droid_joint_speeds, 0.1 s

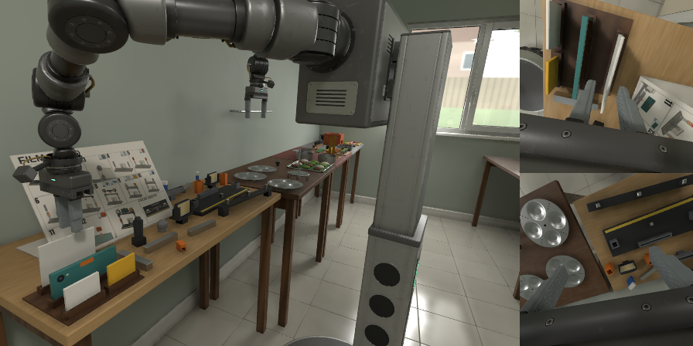R joints 116 30 -116 99 -75 20 156, 544 -249 369, 0 0 -100, 0 100 0, 110. L joints 91 62 -123 81 -59 5 29, 470 560 141, -1 0 -100, 99 15 -1, 30. Torso joints 854. Camera -200 828 417, 54 -81 -23, -83 -56 4

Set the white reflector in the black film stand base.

[0.00, 0.00, 0.01, 0.02, 0.00, 0.00, 0.02, 0.00, -0.03, 0.00, 0.00, -0.01, 0.03, 0.00, -0.01, 0.73, 0.001]
